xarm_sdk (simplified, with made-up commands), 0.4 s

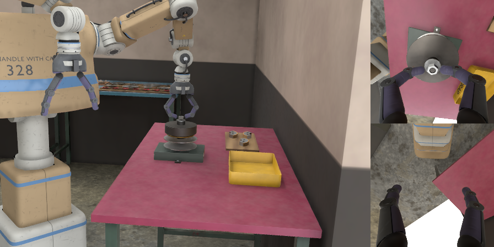R 284 7 280, 0 0 -100, 0 100 0, 126, tips 0 -74 146, 0 74 147. L 129 534 153, 0 0 -100, 51 86 0, 29, tips 0 23 130, 0 -22 130. Base. Camera 1329 -482 513, -73 64 -23, 65 76 3
right.set_servo_cartesian([284.1, 7.3, 280.2, -179.9, -0.1, 180.0])
right.set_gripper_position(850)
right.move_thumb(0.0, -74.4, 146.1)
right.move_index(0.0, 73.6, 146.7)
left.set_servo_cartesian([128.9, 534.4, 153.3, -179.8, 0.0, 149.3])
left.set_gripper_position(194)
left.move_thumb(0.0, 23.0, 129.6)
left.move_index(0.0, -22.4, 130.5)
base.move(0.0, 0.0, 0.0)

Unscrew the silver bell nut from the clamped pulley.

right.set_servo_cartesian([284.0, 7.1, 279.9, -180.0, -0.1, 180.0])
left.set_servo_cartesian([128.3, 535.3, 152.8, -180.1, 0.2, 96.0])
left.set_gripper_position(125)
left.move_thumb(0.0, 17.0, 129.6)
left.move_index(0.0, -17.4, 130.5)
